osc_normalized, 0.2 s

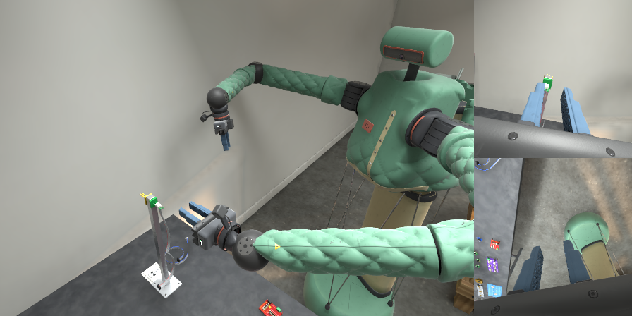R 748 -185 1184, -13 20 -97, -43 -89 -13, 30. L 969 265 1254, 56 -83 0, -83 -56 0, 24. Camera 1008 829 1737, -25 -83 -50, -96 28 1

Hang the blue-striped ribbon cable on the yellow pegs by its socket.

[0.172, 0.067, -0.233, 0.073, 0.069, -0.181, 0.46, -0.155, 0.215, 0.046, 0.000, 0.000, 0.000, 0.56]
